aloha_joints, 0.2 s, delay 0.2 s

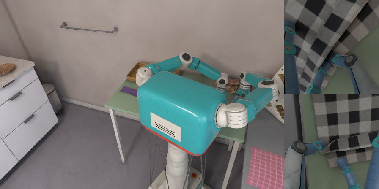R joints 84 31 -92 60 104 -83 -19, 522 -174 31, -23 -7 -97, 46 87 -17, 33, tips 0 -23 123, 95 0 110, 0 23 123, -94 0 111. L joints 96 7 -105 62 108 -62 -13, 468 -40 13, -1 0 -100, -15 99 0, 0, tips 0 5 123, 78 0 121, 0 -8 123, -76 0 122. Torso joints 426. Base. Camera -735 -468 1095, 55 55 -62, 65 -75 -9
[1.674, 0.130, -1.832, 1.088, 1.883, -1.081, -0.220, 0.00, 0.000, 0.005, 0.123, 0.078, 0.000, 0.121, 0.000, -0.008, 0.123, -0.076, 0.000, 0.122, 1.461, 0.533, -1.598, 1.039, 1.808, -1.452, -0.325, 0.26, 0.000, -0.023, 0.123, 0.095, 0.000, 0.110, 0.000, 0.023, 0.123, -0.094, 0.000, 0.111, 0.426, 0.000, 0.000, 0.000]

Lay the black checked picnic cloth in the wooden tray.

[1.668, 0.126, -1.834, 1.083, 1.883, -1.079, -0.222, 0.00, 0.000, -0.026, 0.094, 0.078, 0.000, 0.121, 0.000, 0.033, 0.078, -0.076, 0.000, 0.122, 1.490, 0.638, -1.582, 1.230, 1.752, -1.369, -0.249, 0.26, 0.000, -0.023, 0.123, 0.097, 0.000, 0.108, 0.000, 0.023, 0.123, -0.096, 0.000, 0.108, 0.426, 0.000, 0.000, 0.000]
